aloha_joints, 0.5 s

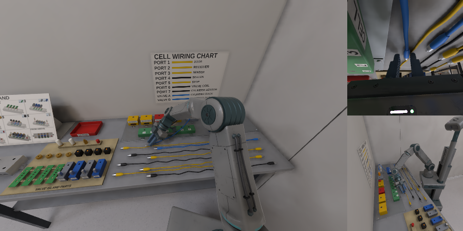R joints -21 39 19 93 36 59 64, 417 424 20, -44 51 -74, -76 -65 0, 20. Torso joints 373. Base. Head 14 37. Camera 7 171 579, 77 20 -61, 25 -97 0
[-0.362, 0.673, 0.339, 1.627, 0.621, 1.027, 1.124, 0.19, 0.373, 0.000, 0.000, 0.000, 0.251, 0.652]

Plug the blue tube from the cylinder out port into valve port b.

[-0.370, 0.699, 0.335, 1.597, 0.615, 1.029, 1.129, 0.19, 0.373, 0.000, 0.000, 0.000, 0.250, 0.653]
